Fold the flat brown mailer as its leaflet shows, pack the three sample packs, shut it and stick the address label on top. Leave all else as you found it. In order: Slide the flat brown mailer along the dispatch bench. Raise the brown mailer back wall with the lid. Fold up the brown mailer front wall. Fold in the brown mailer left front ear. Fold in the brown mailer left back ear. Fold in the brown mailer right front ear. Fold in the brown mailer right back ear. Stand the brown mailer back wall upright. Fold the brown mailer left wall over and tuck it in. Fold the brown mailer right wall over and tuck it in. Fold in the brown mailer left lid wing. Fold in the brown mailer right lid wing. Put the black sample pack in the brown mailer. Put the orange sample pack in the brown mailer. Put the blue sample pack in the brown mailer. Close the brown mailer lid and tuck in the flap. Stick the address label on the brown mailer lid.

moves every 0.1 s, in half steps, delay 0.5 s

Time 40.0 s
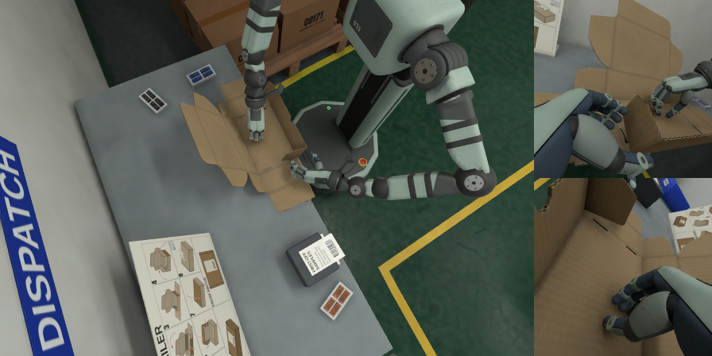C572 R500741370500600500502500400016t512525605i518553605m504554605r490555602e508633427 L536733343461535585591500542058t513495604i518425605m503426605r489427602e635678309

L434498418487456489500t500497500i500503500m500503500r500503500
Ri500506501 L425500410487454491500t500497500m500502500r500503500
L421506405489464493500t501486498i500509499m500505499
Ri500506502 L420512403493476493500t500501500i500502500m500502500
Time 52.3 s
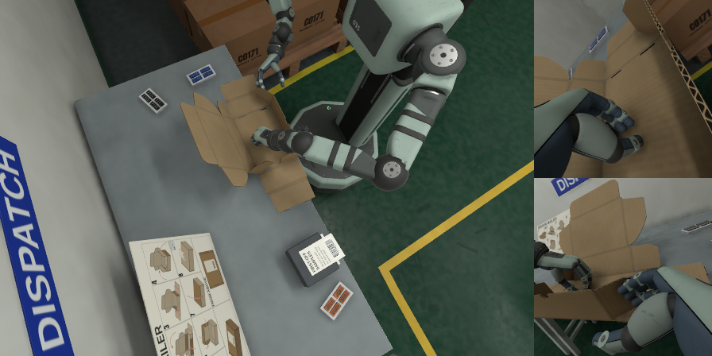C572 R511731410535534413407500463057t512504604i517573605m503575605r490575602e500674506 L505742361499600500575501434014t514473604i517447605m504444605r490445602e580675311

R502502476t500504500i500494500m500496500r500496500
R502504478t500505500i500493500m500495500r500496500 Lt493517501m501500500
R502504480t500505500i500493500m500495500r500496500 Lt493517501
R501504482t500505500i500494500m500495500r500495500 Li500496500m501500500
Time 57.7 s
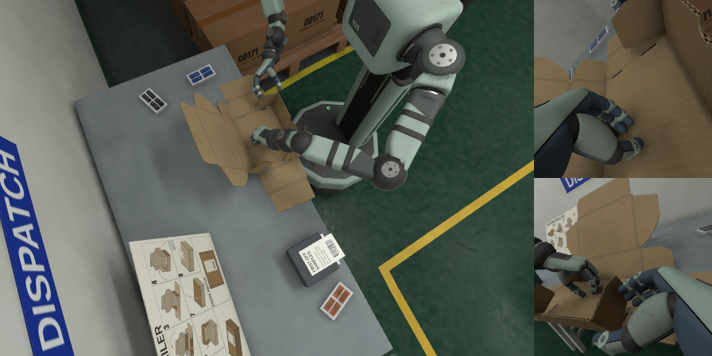C572 R508730404539534414409500459057t512505604i518574605m503574605r490574602e497672501 L505742361499600500575501434016t513475604i517446605m504446605r490445602e580675311

R378514496502500502500t500493501i500501500m500498500
R380516492t500497500
R383516482i500498500 Lt497520502
R401512460
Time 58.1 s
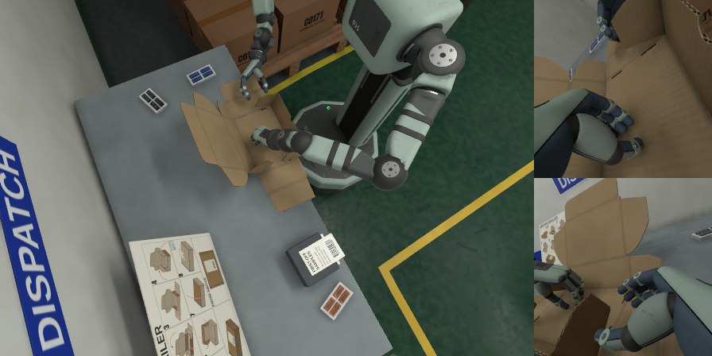C572 R493731403539534414409500459047t513512604i518571606m503572605r490571602e496668500 L505742361499600500575501434017t513475604i518446605m504446605r490445602e580675311

R425504440 Li499500501
R475498434
R525496442502500502500t500498500i500501500m500502500r500501500 Lt497519501i499500500
R548492478506500504500t500497500i500502500m500503500r500502500
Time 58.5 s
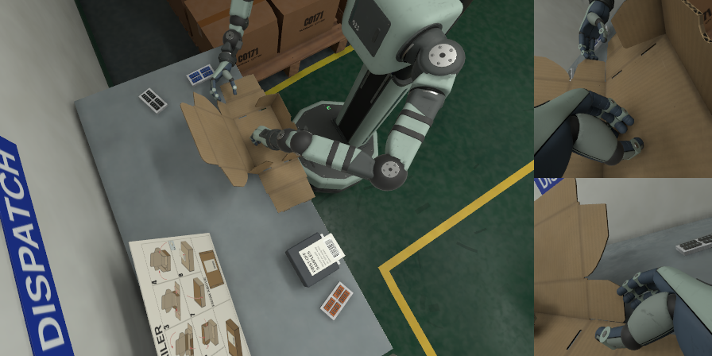C572 R466734403539535415409500458046t513510605i518570606m503569605r490570602e494669493 L505742361499600500576501434017t513475604i518445605m504446605r490445602e580675311

R551488512510502505500t500498500i500501500m500501500r500501500
R539490519t500495500i500504500m500504500r500504500
R527492510t500497500i500501500m500501500r500501500
R520496502498498498500t500493500i500504500m500504500r500504500 Lt498517502
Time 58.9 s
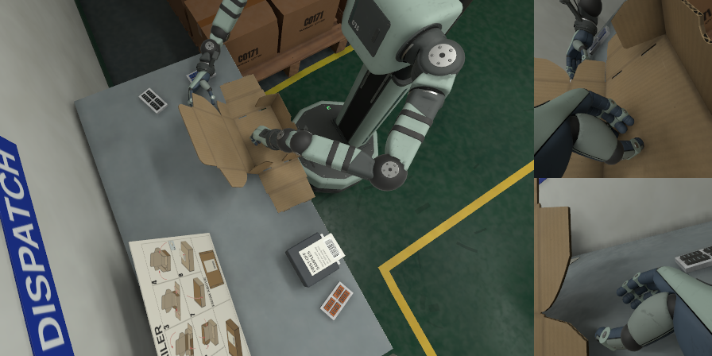C572 R451735392539534415409501458046t513510604i518569606m503569605r490569602e492676479 L505742361499600500575501434017t513476604i518446606m504446605r490445602e580675311

R518496497496500498500t501496500i500501500m500501500r500501500
R520496496496500498500t501492500i500504500m500504500r500504500 Lt498516502
R523494492496500498500t501494500i500502500m500501500r500501500 Li501501500
R523494488494500498500t501491500i500505500m500504500r500505500
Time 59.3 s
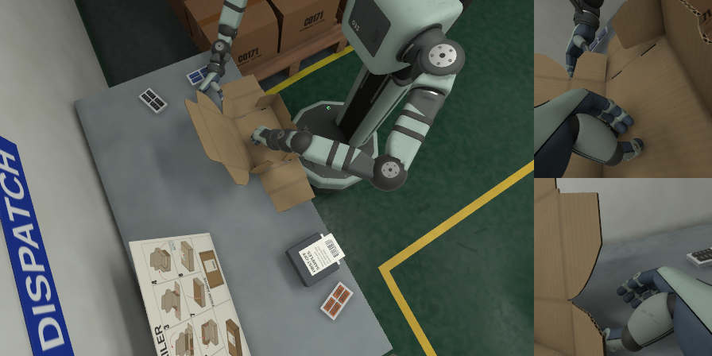C572 R460734391538539416409500459050t512509604i518571606m503571605r490571602e491669483 L505742361499600500575501434018t512476604i517445605m504446605r490445602e580675311

R524494482494500498500i500502500m500502500r500502500e502512500 Lt498516502
R525494468494500498500t502491499i500505500m500505500r500505500 Li500501500
R525494460492500497500t502493499m500504500
R521494462492500497500t502494499i500504500m500504500r500504500 Lt497515502
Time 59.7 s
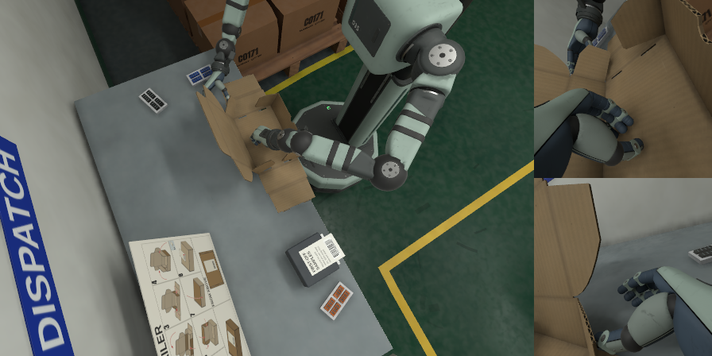C572 R464733392539537415409500459056t512505605i518574606m503574605r489574602e491668484 L505742361499600500575501434018t512476604i517445605m504446605r490445602e580675311

R518496471494500498500t501500500i500499500m500499500r500499500
R518498479t500503501i500501500m501500500
R516498481498500498500t500513503i500495501m500497500r500496500 Li499502500
R513500485t500526502i499488501m500494500 L513526491
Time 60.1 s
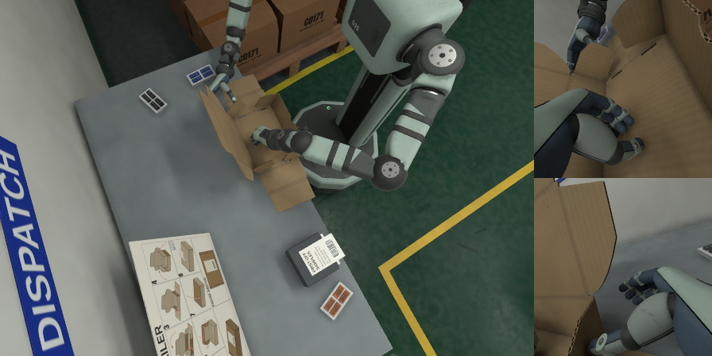C572 R469731388539532414409500459068t512497605i518578606m503578605r489578602e492670484 L505742361499600500576501434018t513476604i518445605m504446605r490445602e580675311

R513502487t501529500i499485501m500492500r500497500
R513502491t501534495i499483499m500491499 Li500502499
R515502493498500500500t502529492i500484498m500491499r500497500
R515504493t501517494i500487498m500492499r500497500
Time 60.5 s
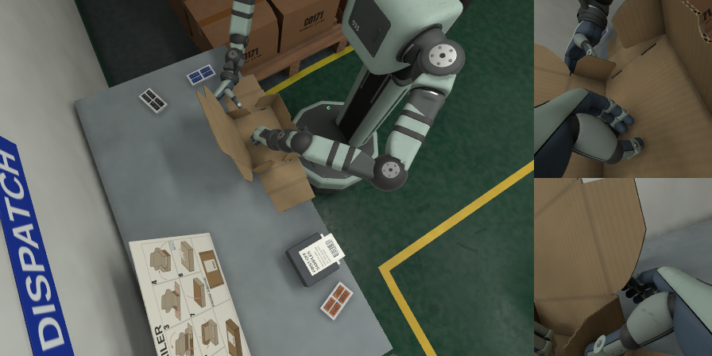C572 R473730382540528413409500459074t513494604i518580606m503580606r489580602e491672480 L505742361499600500576501434017t513475604i518445606m504446605r490445602e580675311

R515506493t501512494i500482496m500486499r500497500 Li500499500
R512504495t500498501i500497500m500499500r500501500
R512506495t499492504i500506501m500506501
R513506493t499490504m500510501
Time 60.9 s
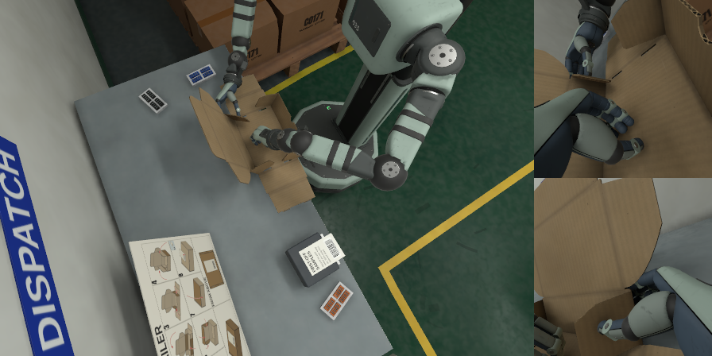C572 R476731380540527412409500459034t513522606i517566607m503572605r489577602e491673479 L505742361499600500575501434017t513475604i517446606m504446605r490445602e580675311

R511504491t499496502i500503501m500504500r500499500
R509502491t500499501i500499500r500499500
R509504491t500499500i500500499m500501500r500501500
R511504491t500497500i500501499m500502500
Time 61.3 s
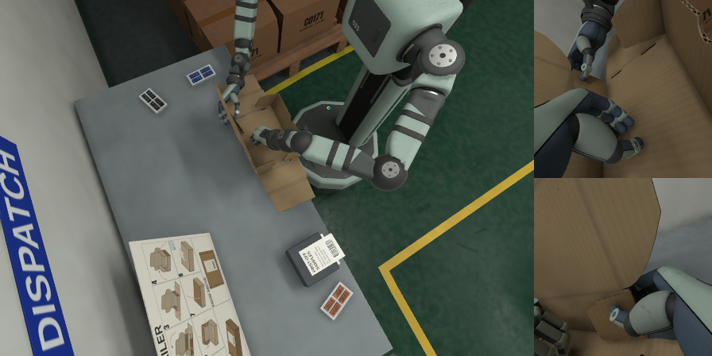C572 R478731379540526412409500459007t514538600i517555605m503560604r490574602e492674479 L505742361499600500575500434016t513475604i517446605m504446605r490445602e580675311

R509504491t500500499i500498500m500499500r500498500
R505502488t499498500i501497499r500499500 Lt497516501
R503502488t499497500i501498499m500495500r500496500
R501500490m500493500r500493500
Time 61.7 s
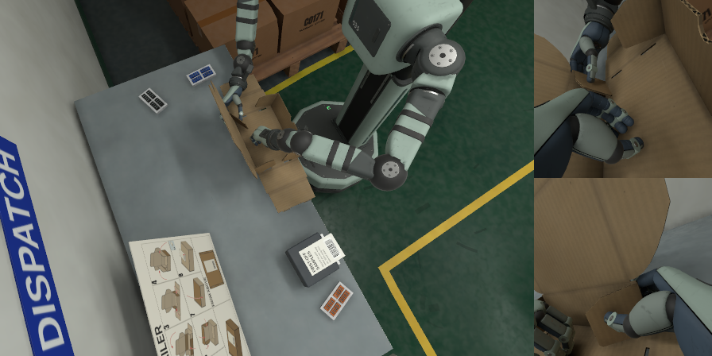C572 R480732378540526412409500459024t513530604i517564607m503568605r489575602e492675478 L505742361499600500575500434016t513475604i517446605m504446605r490445602e580675311

R499500490t500497500m500490500r500490500
R497500490t500497500m500489500r500489500 Li500499501
R499502492t500497500m500489500r500489500
R499502492t501505499i500497500m500501500r500493500
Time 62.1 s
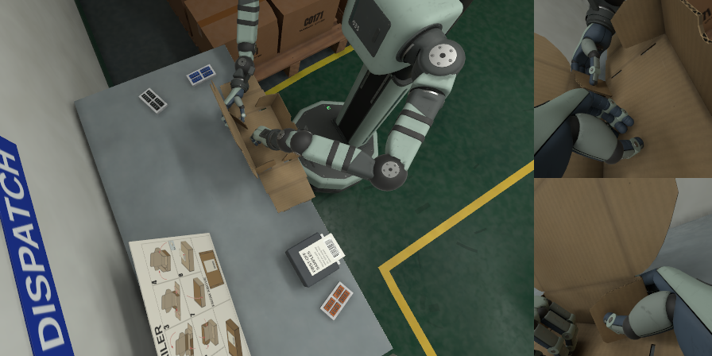C572 R481733377540526412409500459026t513528604i517565606m503568605r489574602e492676476 L505742361499600499575500434016t513475604i517446605m504446605r490445602e580675311

R501502492t502520493i499490498m500500498
Rt504532485i499482496m500497497
R502500496t504532482i499480494m501490496 Li501497500
R502500498t502517490i500482494m500492497 Lt497514502
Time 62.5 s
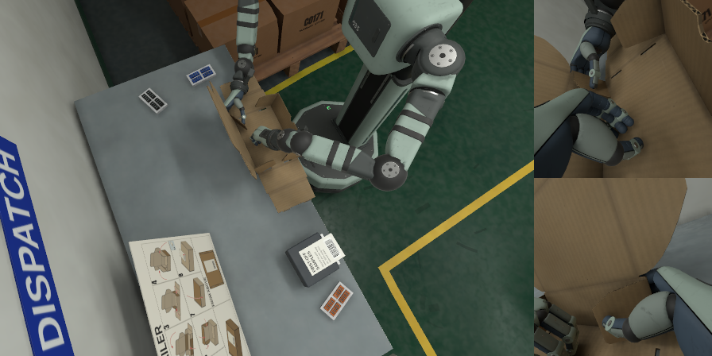C572 R481733375540526412409500459025t513524604i518564605m503559605r489564603e492676475 L505742361499600500575501434016t513475604i517446605m504446605r490445602e580675311

Rt501517491i500477492m500490497r500497500
Rt500512495i500481494m500491498r500496500 Li500498501
Rt499509496i500484495m501493498
Rt500512494
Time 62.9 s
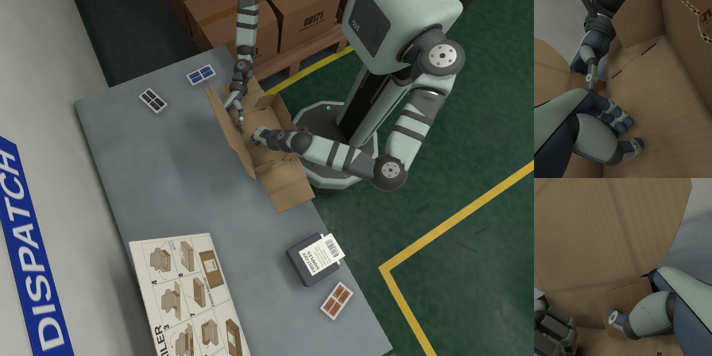C572 R480733374540526412409500458006t514539599i517558604m503557604r489558602e492677474 L505742361499600500575501434017t513476604i517447605m504446605r490445602e580675311

Rt501517491i499483494m501493497
Rt501516492m500493497
R502500498t499509496i499488496m500495498 Li500497501
R504500500t499508497i500489497m500496498
